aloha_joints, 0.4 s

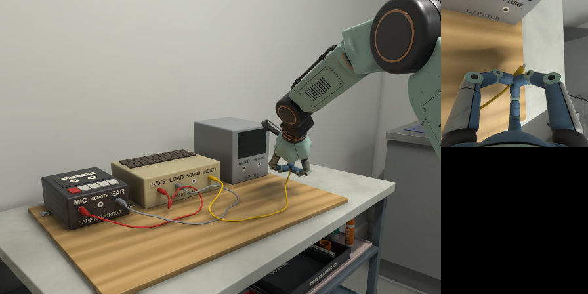R joints 19 20 88 -31 29 122, 595 -275 949, 44 -46 -78, -49 -84 22, 2, tips 0 -10 133, 5 3 130, -8 6 133. Torso joints 136. Base. Camera -69 505 1256, 76 -61 -24, -63 -78 0
[0.324, 0.351, 1.544, -0.536, 0.500, 2.127, 0.01, 0.000, -0.010, 0.133, 0.005, 0.003, 0.130, -0.008, 0.006, 0.133, 0.136, 0.000, 0.000, 0.000]

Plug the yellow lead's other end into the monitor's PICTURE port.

[0.433, 0.341, 1.592, 0.226, 0.313, 1.049, 0.00, 0.000, -0.004, 0.129, 0.000, 0.000, 0.127, -0.001, 0.001, 0.128, 0.136, 0.000, 0.000, 0.000]
